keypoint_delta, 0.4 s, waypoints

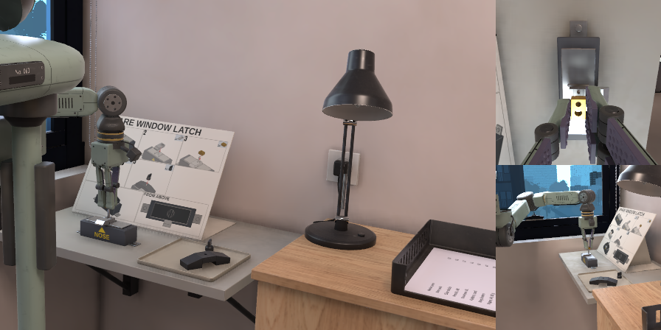R -315 446 1570, 0 100 0, -45 0 -89, 13. Camera 1347, 1 21 98, 100 -6 0

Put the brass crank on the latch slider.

R501502500493500488504500512
